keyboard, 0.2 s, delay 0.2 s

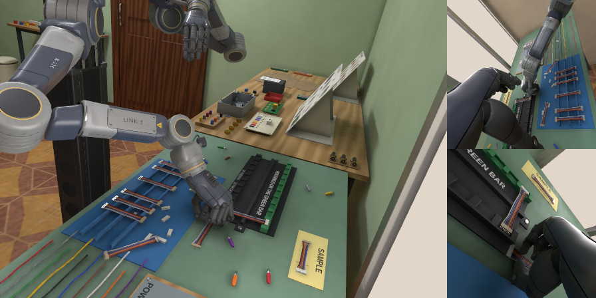R 30 493 590, -4 99 -16, 94 -2 -34, 3, tips 18 33 107, 19 58 108, 6 44 67, -10 42 59, -22 41 54. L -81 172 934, 1 97 -26, -6 26 96, 96, tips 15 12 123, 21 -106 124, 4 -106 125, -13 -107 122, -28 -104 102. Base. Camera 490, 5 44 90, 99 -12 0

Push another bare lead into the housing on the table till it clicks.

R> z4 thumb 0 -2 0 index 0 1 0
